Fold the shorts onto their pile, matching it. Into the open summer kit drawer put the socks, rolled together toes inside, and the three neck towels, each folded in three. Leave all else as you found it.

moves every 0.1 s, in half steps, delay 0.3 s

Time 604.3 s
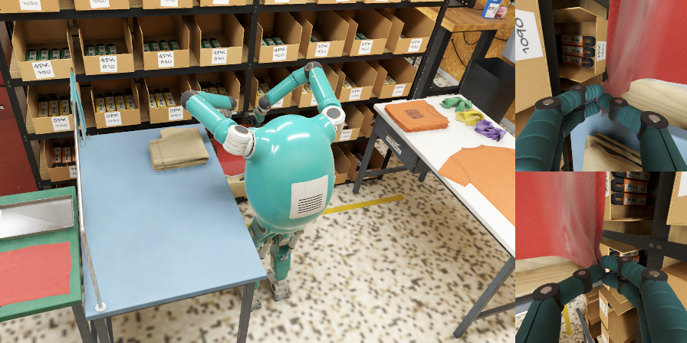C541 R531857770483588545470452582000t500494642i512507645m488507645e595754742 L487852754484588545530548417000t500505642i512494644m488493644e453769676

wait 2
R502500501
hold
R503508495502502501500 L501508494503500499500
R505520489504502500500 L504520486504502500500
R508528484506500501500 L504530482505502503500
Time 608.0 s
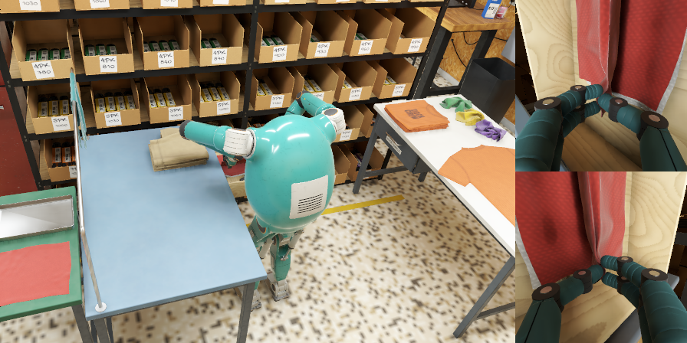C541 R542892739477574564476432570000t500494642i512508645m488507645e592797741 L498891720478574564525568430000t500505642i512494644m488493644e451805667

R508518479504500502500 L507522475502500501500e504524491
R508518477 L507522475502500501500e504524491
R508518477502500501500e505532489 L509520476e506522492
R507514486e511526492 L505514485502500501500
Re506512496
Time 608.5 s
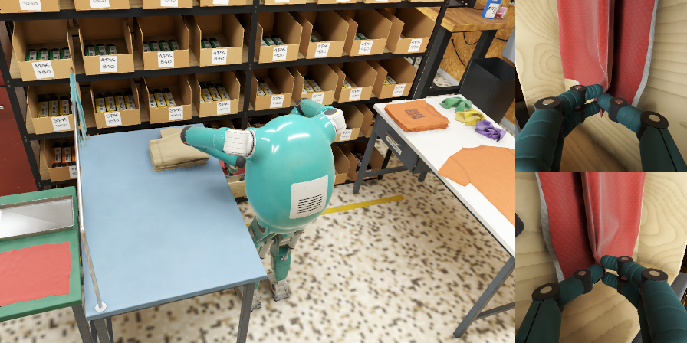C541 R544896733477572565476431568000t500494642i512508645m488507645e592803738 L500896714477572565524569432000t500505642i512494644m488493644e453810665

R500500500 L498500499
hold
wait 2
R502500496 L502502496
R502502490 L503506493
R503504488 L504506491498500499500
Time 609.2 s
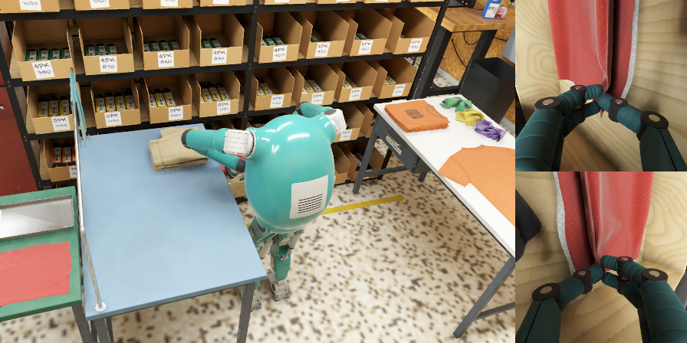C541 R545899731477572566476430568000t500494642i512508645m488507645e593808737 L501898712477572566524570433000t500505642i512494644m488493644e454814664

R505504489 L502506492
hold
R501502498500498500500 L501502498
hold
R500500500
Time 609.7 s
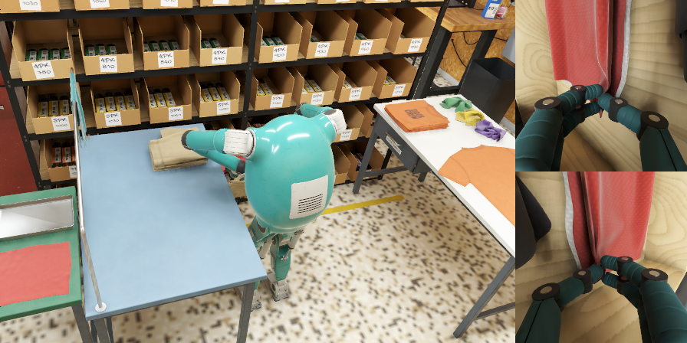C541 R546899728477572566476430568000t500494642i512508645m488507645e593809736 L502900710477572565524569432000t500505642i512494644m488493644e454815663

hold
Rt500518490
Rt500511494i500490495m500490495 L498498499t500489494i500508496m500508496
R500498500t500497500i500502499m500502499 Lt500504500i500496500m500497500
R500498500498500499500t500488503i500510501m500511502 L500496500t500514503i500488503m500489503
R500496500t500485503i500512501m500512502 L501496498498500499500t500516503i500487503m500488503
Rt500487503i500511502m500511502
R501498498t500494501i500505501m500505501 L500498500t500506501i500495501
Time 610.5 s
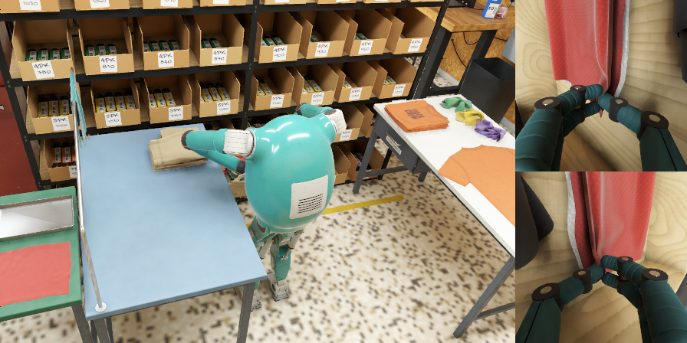C541 R546899728476572565476430568000t500493642i512508645m488508645e593810736 L502899710477572565524569432000t500506643i512493644m488492644e454815663

R501498498498502499500t500499500 L502496501t500501500
hold
R500498500
hold
hold
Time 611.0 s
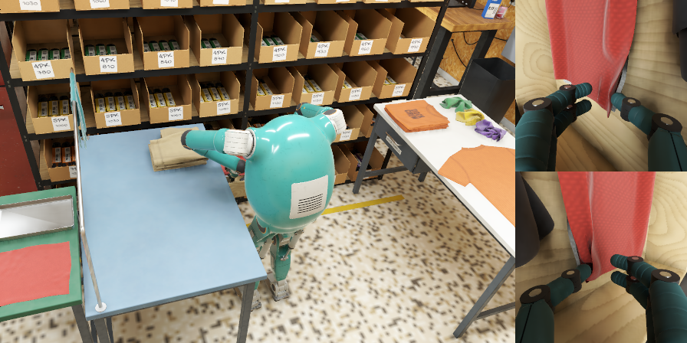C541 R546898728477573565476432569023t500479645i512519647m488519647e594809737 L502898710477573565524569432023t500521645i512481647m488481647e453814663

hold
R507496481490498498500 L508496479488500497500
R512490466479498492500e506478510 L513490464478498494500e492478507
R511474472477500492500e508462517 L509474471477498493500
R504462486479500492500e510454520 L505462485479500492500
R503454495481500493500e512448521 L503454495481500493500
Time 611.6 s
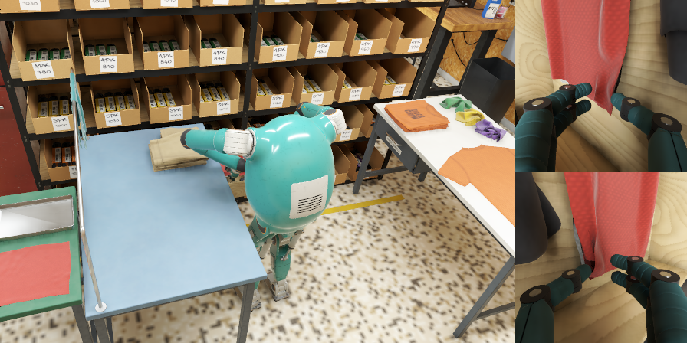C541 R547898724479578559474438573023t500480645i512519647m488519647e595807738 L503897706479578559526563427022t500520645i512481647m488481647e453812663

R500448500485500495500e513444519 L500450500483500494500
R497446505486500496500e514442518 L497446505485500495500
R496448509486500496500e515444516 L498448510486500496500
R496452514489500495500e514446513 L496452514489498495500
R494452517491500496500e513446510 L494450517491498496500
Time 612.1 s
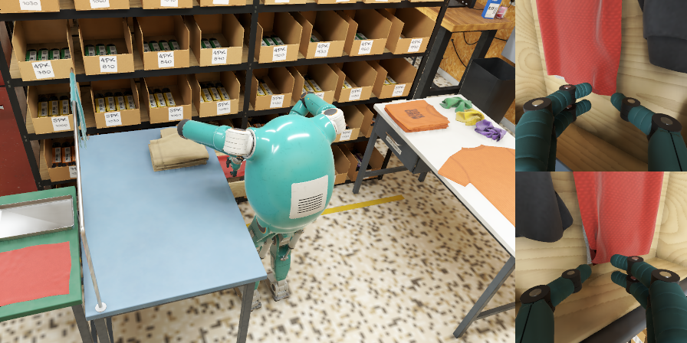C541 R548885722483587545471452582023t500480645i512519647m488519647e598793743 L504885704484588545529548417022t500520645i512481647m488481647e448798666

R491450518493500497500 L493450519492500498500
R493452519491500496500 L493452519492500498500
R493452519491500496500 L493452519491500496500
R493452519492500498500 L493450519491500496500
R493452519494500499500 L492452521493500497500
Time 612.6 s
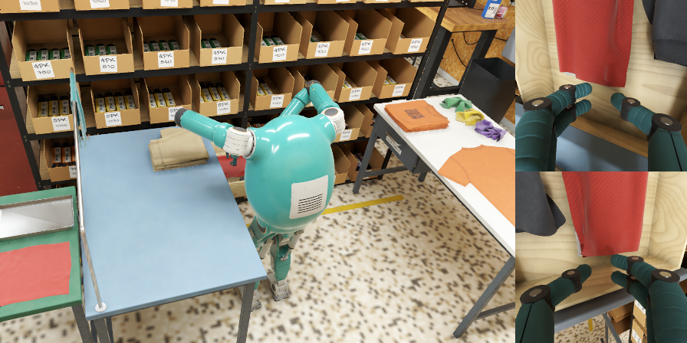C541 R546872726487592537469460586023t500480645i512519647m488519647e602778746 L502872708486592537531540413022t500520645i512481647m488481647e446785668

R492452521495500497500e512450499 L492452521e500454500
R492452523e508452497 L492452521497500501500
R492454523e511458496 L492454523
R494456522 L492456523
R492454523 L492452523
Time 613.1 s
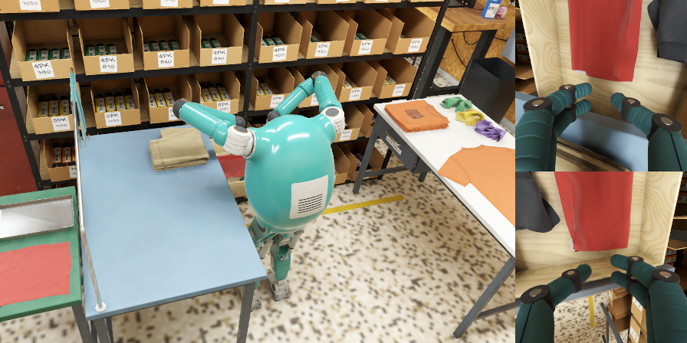C541 R544859731488594532468466588023t500480645i512519647m488519647e606766746 L501859713488594532531534411022t500520645i512481647m488481647e445773667

R492454523 L492454523
R492456521 L492458521
R496472514 L496472514
hold
hold
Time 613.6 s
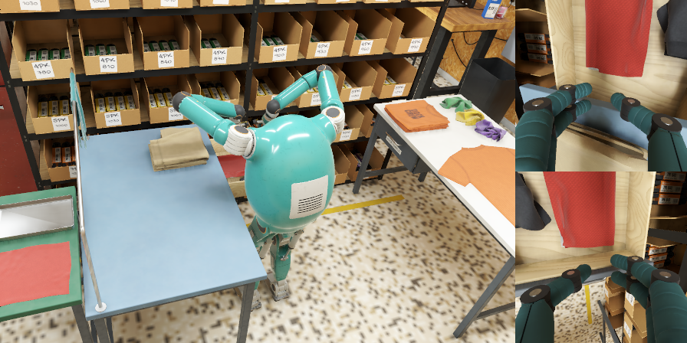C541 R542847737488594532468466588023t500480645i512519647m488519647e610757745 L499847719488594532531534411022t500520645i512481647m488481647e444765666

hold
R508484517504494491500t500495500i500505500m500504500 L496492509505510504500t500504501i500496500m500496500
R515470534509488482500t500487500i500513500m500513500 L492486516510522511500t500511500i500489499m500489499
R516464541510486478500t500479501i500521500m500521500 L491482518514526513500
R516464541511486476500t500480500i500520500m500520500 L491484518512528512500i500492500
R516462541511486476500t500487500e492464489 L491482520511528514500m500497500
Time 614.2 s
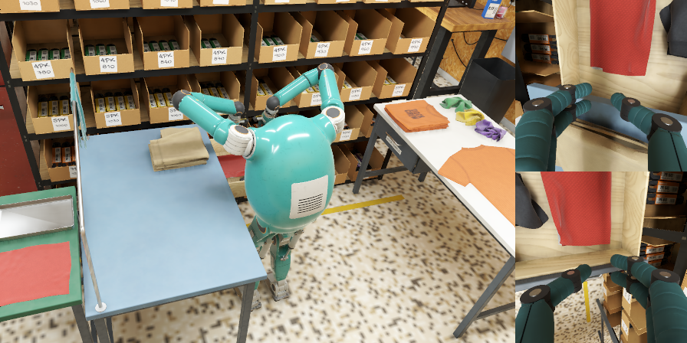C541 R543843740491594534464465587026t500478645i512521647m488521647e611753744 L498844721487593535526537411025t500522646i512480647m488479647e444763665

R518464542510486478500 L491482520513526515500
R518466542510486478500 L491482520513526515500e497484492
R518464542511486476500 L491482520511528514500
R517464539511486476500 L491482518512528512500
R517464539510486478500 L491484518512526512500
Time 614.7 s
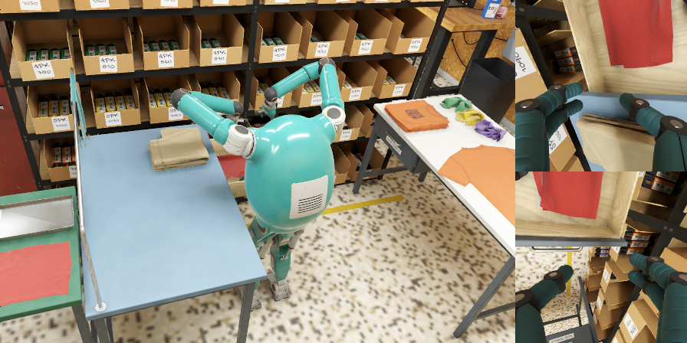C541 R549833752505590542446467577069t500457645i512542647m488542647e610745741 L495839726486586549497549413044t500531645i512470647m488470646e443760663

R516464541510484478500 L491484520513526515500
R518464542511486476500 L491482520513528515500
R518466542511486476500 L491482520512528512500
R516464541512486479500 L491482520512526512500
R519464540512486479500 L491484520511526514500
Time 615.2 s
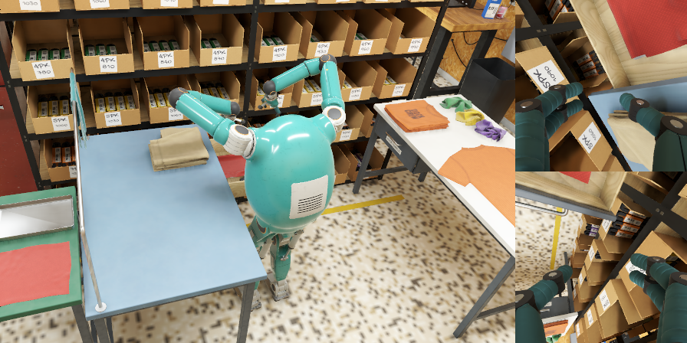C541 R554823763517583552430473566069t500456645i512543647m488542647e609740739 L493834732489578561469556423044t500531645i512470647m488470646e441758659

R519464540510486478500e498480490 L491484520513528515500e493488481
R518464542511486476500e498480490 L489484519514528513500
R517466539511484476500e500482491 L489482519512526512500
R517468539510484478500 L489484519511526514500
R518462542510486478500 L492478523514528513500
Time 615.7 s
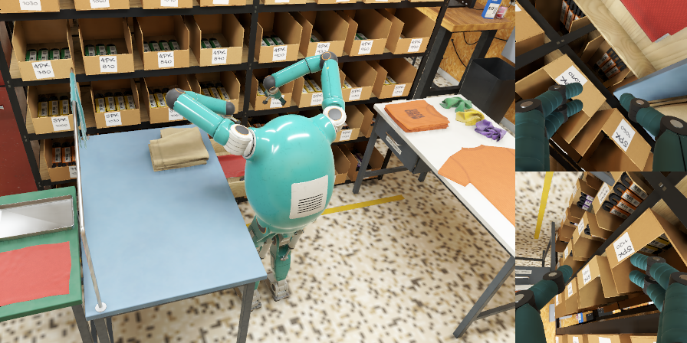C541 R559813774526573563417483553069t500456645i512543647m488542647e610735737 L491829738497569572444558441044t500531645i512470647m488470646e438756654

R521464541510486478500 L491484520512528512500
R519466540510486478500 L489486519511526514500
R519466540512486479500 L488482521513526515500
R518464542513486477500 L490482522514528513500
R519466540511486476500 L491482520512528512500
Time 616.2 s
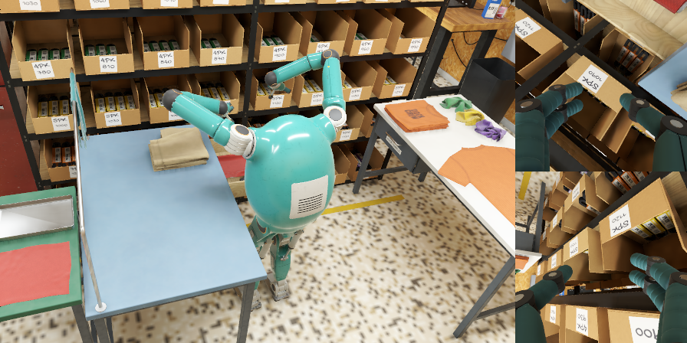C541 R564803785530561573408497540069t500456645i512543647m488543647e612732735 L488825743508561579425555464044t500531645i512470647m488470646e436755650

R519466540510486478500 L489484519511526514500
R519464540510484478500 L488482521511526514500
R519464540510484478500 L490482522512528512500
R519466540510486478500e521500499 L490482522512528512500
R517468539509488480500e523506502 L491484520512526512500
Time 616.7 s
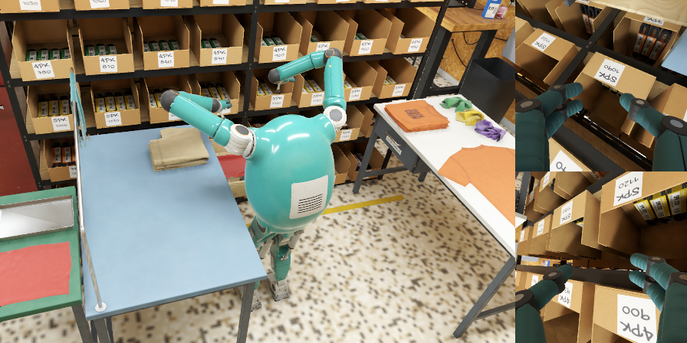C541 R569793796531546583405513528069t500456645i512543647m488543647e615729734 L486820749521554582412547491044t500531645i512470647m488470646e435753647

R510480525506492487500 L495490511507516508500
R505496509503496495500 L498498504
hold
hold
hold
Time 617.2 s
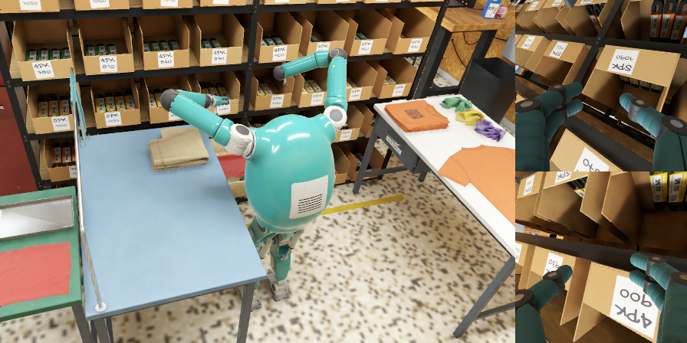C541 R573786805529535589406527520069t500456645i512543647m488543647e619730734 L484816753532549581409538513044t500531645i512470647m488470646e435752646

B500500504
B501501510
B501501517
R498500499 B501501524
B502501532
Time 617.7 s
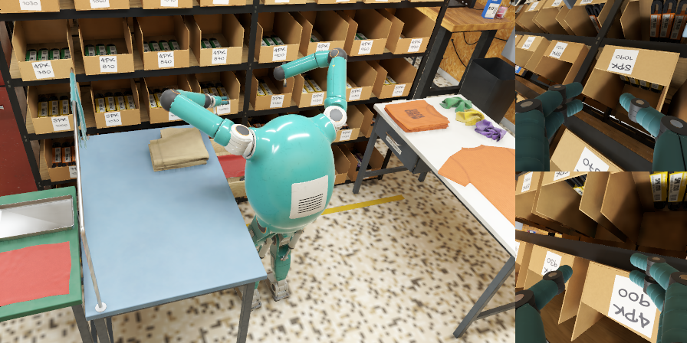C541 R571786805527535590406527518069t500456645i512543647m488543647e618730734 L482816752531549581408538512044t500531645i512470647m488470646e435752645

B502502538
B502502544
B503502550
B504503557
B504503562
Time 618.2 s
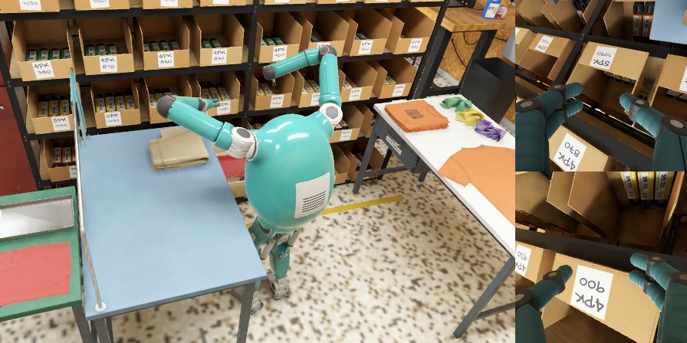C541 R548786805516535592404527507069t500456645i512543647m488543647e603730741 L467816742521549585408539500044t500531645i512470647m488470646e433752629

B503503566
B503504570
B504504574
B505504577
B505504580
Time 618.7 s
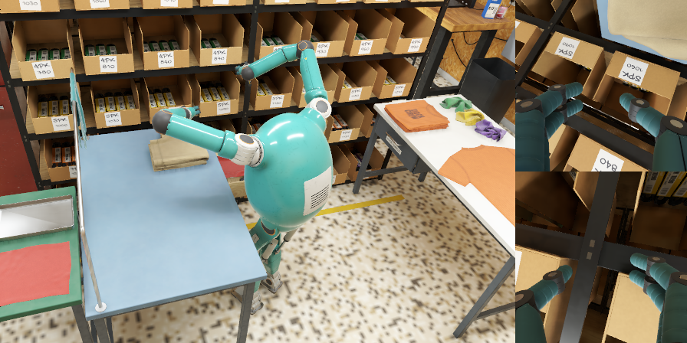C541 R505786797494535594405527484069t500456645i512543647m488543647e574730748 L441816717500549587410539479044t500531645i512470647m488470646e435752599

B504504582
B504504584
B504504585
B505504585
L500502500 B505504584
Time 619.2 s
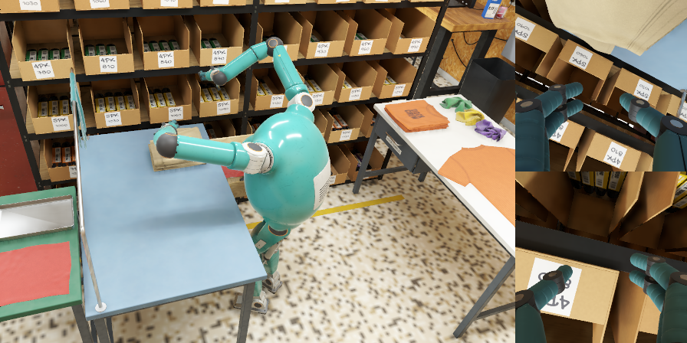C541 R455786773466535588414527456069t500456645i512543647m488543647e536730746 L418816677474549583421539453044t500531645i512470647m488470646e448753563

B505504583
B504504582
B504504580
B504504576
B504504573
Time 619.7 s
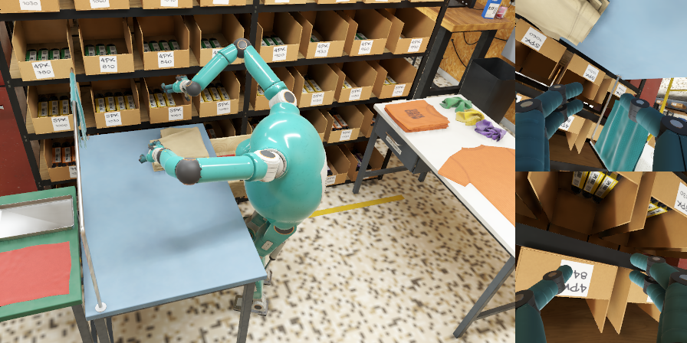C541 R413786733441535573432527432069t500456645i512543647m488543647e498730733 L408816630450549571439539430044t500531645i512470647m488470646e472753531

B504504569
B504503565
B503503560
B503502555
B503502549
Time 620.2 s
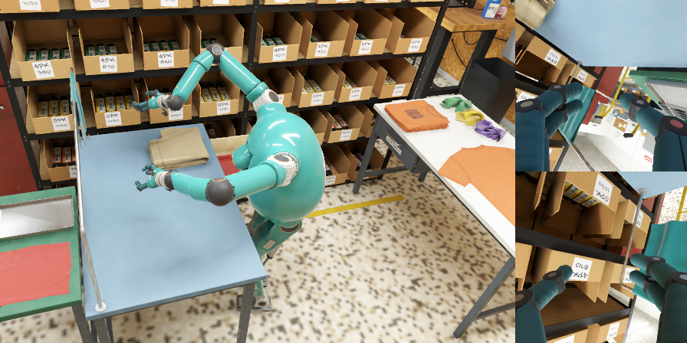C541 R389786690424535554453527416069t500456645i512543647m488543647e471730712 L412816589432549555460539417044t500531645i512470647m488470646e499753511

B502502542
B502502536
B502501529
B501501522
B501501515
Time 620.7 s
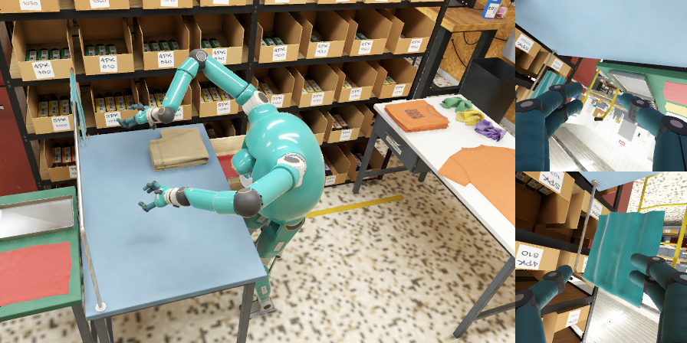C541 R380786659415535540468527409069t500456645i512543647m488543647e457730695 L420816564424549542476539411044t500531645i512470647m488470646e520753502

B500501508
hold
hold
hold
hold
